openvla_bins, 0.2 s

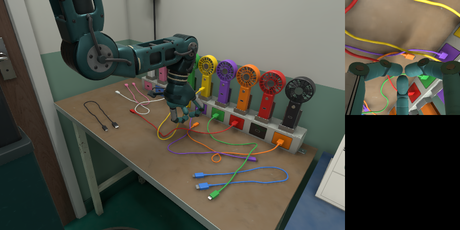R 54 6 744, 30 63 72, 64 -69 33, 7, tips 0 -9 141, 11 7 137, -11 7 136. Base. Camera 439, 1 -86 -50

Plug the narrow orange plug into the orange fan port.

128 128 128 128 128 128 12 128 139 116 128 128 128 128 128 128 128 128 128
